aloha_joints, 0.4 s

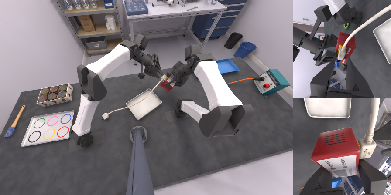R joints -13 -41 133 61 78 47, 244 -275 135, 48 10 -87, 72 51 46, 65. L joints 52 48 44 54 39 41, 263 -206 188, -39 -76 -52, 24 46 -86, 33. Camera -97 -19 628, 47 -14 -87, -28 -96 0
[0.910, 0.830, 0.767, 0.940, 0.680, 0.720, 0.44, -0.232, -0.721, 2.320, 1.066, 1.365, 0.821, 0.87]

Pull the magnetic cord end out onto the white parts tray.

[0.941, 0.861, 0.756, 0.897, 0.692, 0.747, 0.44, -0.232, -0.721, 2.320, 1.066, 1.365, 0.821, 0.73]
